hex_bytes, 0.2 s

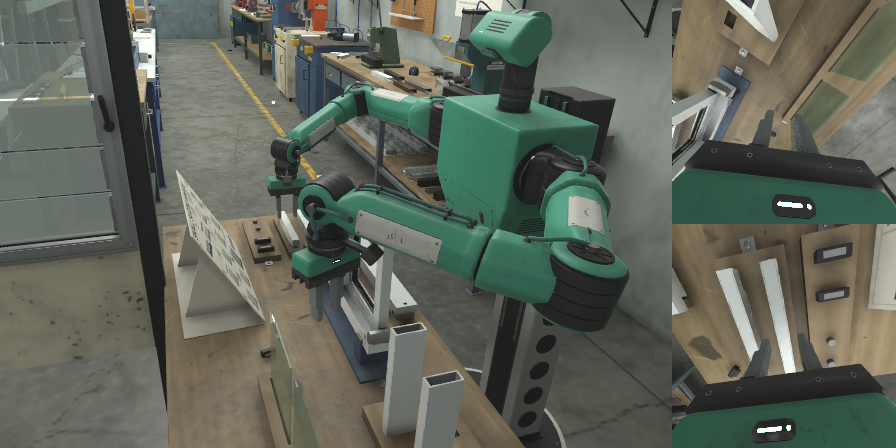R -138 687 1472, 0 100 0, -95 0 -30, 40. L -5 525 738, 0 100 1, -76 1 -65, 30. Base. Camera 1577, 1 44 90, 100 -2 0

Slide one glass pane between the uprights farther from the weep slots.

800800800800800800A3E74D96B85C7F880A9CBBA6800800800
